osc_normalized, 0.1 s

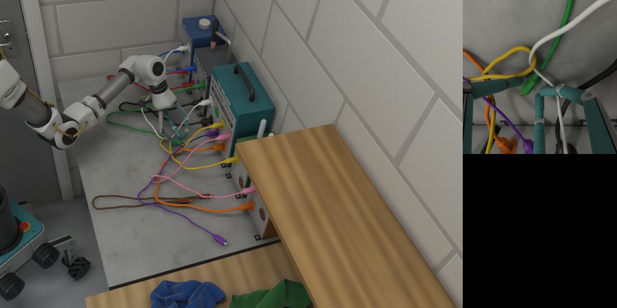R 562 -421 20, 7 -42 -91, 99 15 1, 20, tips 0 -35 199, 2 5 198, -9 4 200. Base. Camera -438 -1157 1372, 59 30 -75, 58 -81 13

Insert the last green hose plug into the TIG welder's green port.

[0.000, 0.000, 0.000, 0.000, 0.000, 0.000, 0.75, 0.000, 0.000, 0.000, 0.000, 0.000, 0.000, 0.000, 0.000, 0.000, 0.000, 0.000, 0.000]
